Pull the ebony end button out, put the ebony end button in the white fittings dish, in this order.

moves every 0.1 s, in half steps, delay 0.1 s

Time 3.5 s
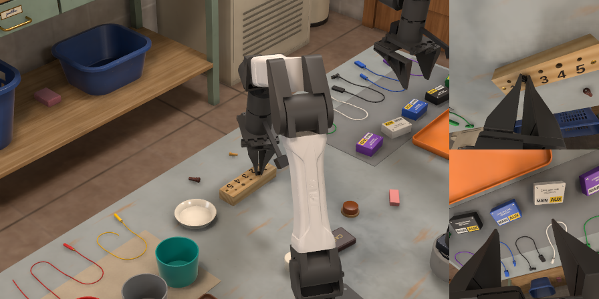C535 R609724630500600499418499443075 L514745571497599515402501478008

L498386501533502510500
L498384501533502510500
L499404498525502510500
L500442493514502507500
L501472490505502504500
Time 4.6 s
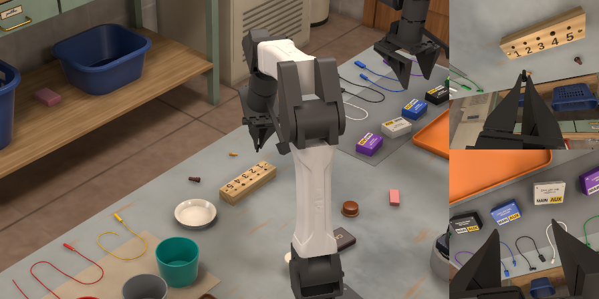C535 R609724630500600499418499443075 L512729571493594533403500477008

L404512414493466500500
L404512410493464500500
L405518409492464498500
L407526408491462497500
L408546409486462493500
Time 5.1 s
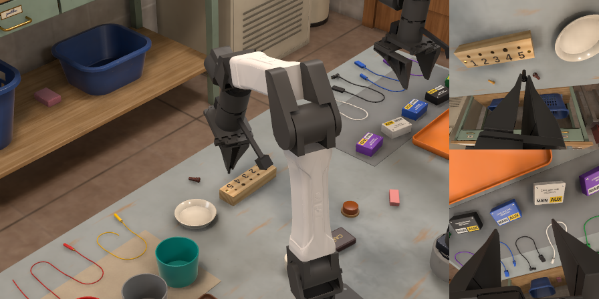C535 R609724630500600499418499443075 L497732557488596525410500457008

L413562413482464490500
L422560431485468491500
L433556453487476492500
L453550471490484492500
L467536483
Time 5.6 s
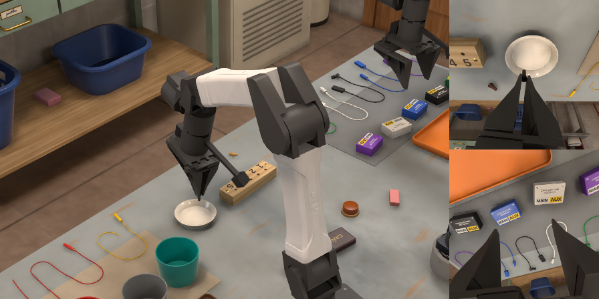C535 R609724630500600499418499443075 L483739545488598515421500439008

hold
L487512501
hold
hold
L490520507499500498500
L489530509495500496500
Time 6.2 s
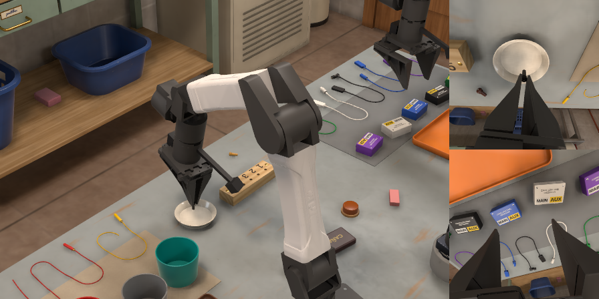C535 R609724630500600499418499443075 L481742543489599512422500437008

L489540509494500494500
L489542509493500493500
L488536510495500496500
L486524511498500497500
L486514511500500500500
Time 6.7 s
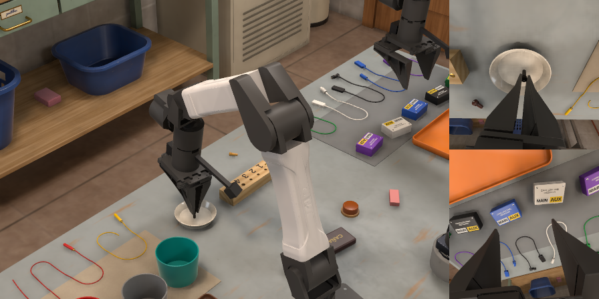C535 R609724630500600499418499443075 L481747542493599507422500437008

hold
L489512509
hold
L491512508500500500516
hold
hold
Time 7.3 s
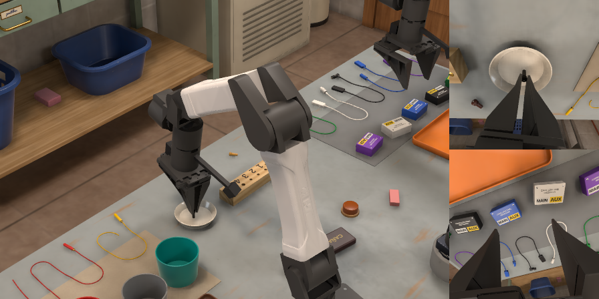C535 R609724630500600499418499443075 L480747543493599508422499437019

hold
L489502509504500502500
L492482503508500505500
L494458499513500508528
L498426497520500516500
L500396493526500521529
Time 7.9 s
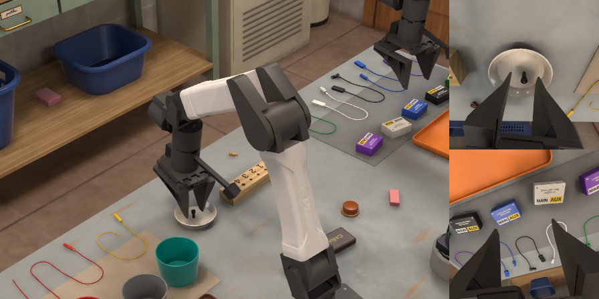C535 R609724630500600499418499443075 L481748543494600507422500437046

L507376486531500525500
L513376480531500525500
L518400472525500520500
L523430469517500515500
L519460471
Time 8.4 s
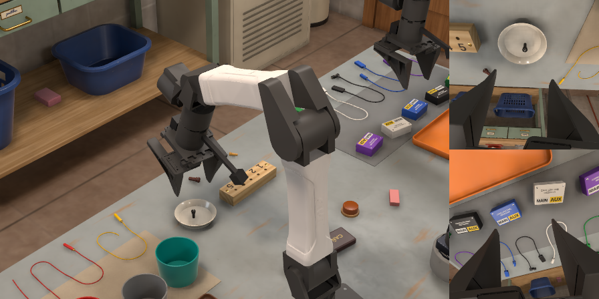C535 R609724630500600499418499443075 L481730542480595524422499437075

hold
L510494482500500500500
L507500486
hold
hold
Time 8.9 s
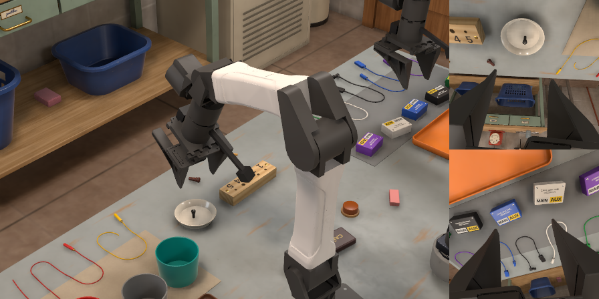C535 R609724630500600499418499443075 L482725540476593528423499437075

hold
hold
hold
hold
hold
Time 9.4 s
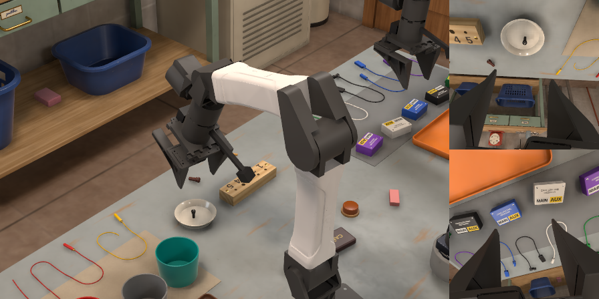C535 R609724630500600499418499443075 L482725540477593528423500437075

hold
hold
hold
hold
hold
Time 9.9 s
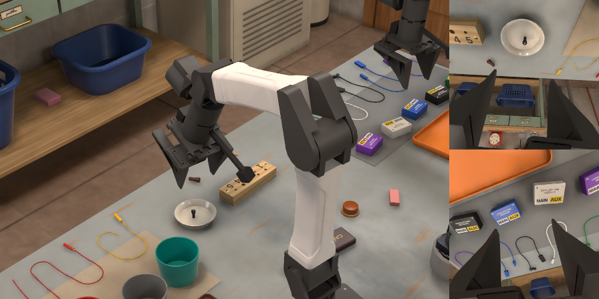C535 R609724630500600499418499443075 L482725540477593528423500437075

done
